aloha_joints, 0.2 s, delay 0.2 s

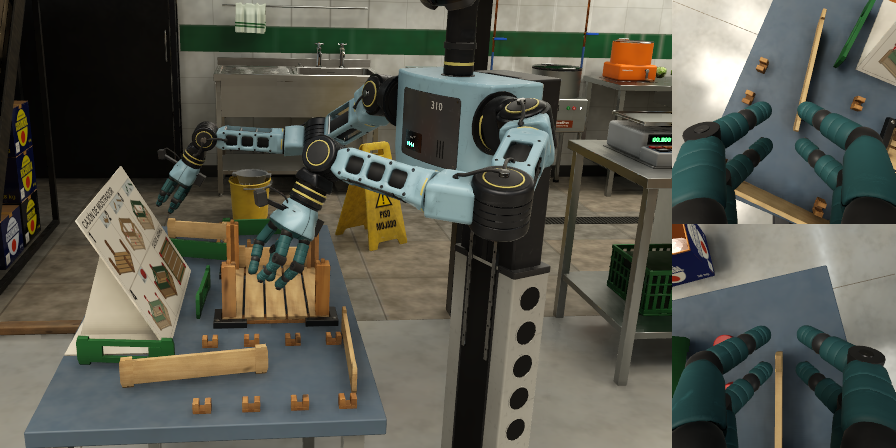R joints 8 57 11 65 -133 63 -80, 474 -689 97, 41 -29 -86, -58 -82 0, 21, tips 19 -18 131, 19 19 131, -19 19 131, -19 -19 131. L joints 70 45 -74 112 -129 83 -27, 542 149 201, 50 -1 -87, -1 -100 0, 21, tips 19 19 131, 19 -18 131, -19 -18 131, -19 18 131. Torso joints 762. Base. Camera 1007 1228 665, -46 -83 -30, -88 48 2
[1.215, 0.789, -1.286, 1.953, -2.256, 1.446, -0.466, 0.18, 0.019, 0.019, 0.131, 0.019, -0.018, 0.131, -0.019, -0.018, 0.131, -0.019, 0.018, 0.131, 0.147, 0.990, 0.199, 1.141, -2.326, 1.102, -1.401, 0.19, 0.019, -0.018, 0.131, 0.019, 0.019, 0.131, -0.019, 0.019, 0.131, -0.019, -0.019, 0.131, 0.762, 0.000, 0.000, 0.000]

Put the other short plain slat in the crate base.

[1.215, 0.790, -1.286, 1.955, -2.256, 1.446, -0.465, 0.19, 0.019, 0.019, 0.131, 0.019, -0.018, 0.130, -0.019, -0.018, 0.131, -0.019, 0.018, 0.130, -0.038, 0.988, 0.312, 1.305, -2.327, 1.125, -1.316, 0.19, 0.019, -0.018, 0.131, 0.019, 0.019, 0.131, -0.019, 0.019, 0.131, -0.019, -0.019, 0.131, 0.762, 0.000, 0.000, 0.000]
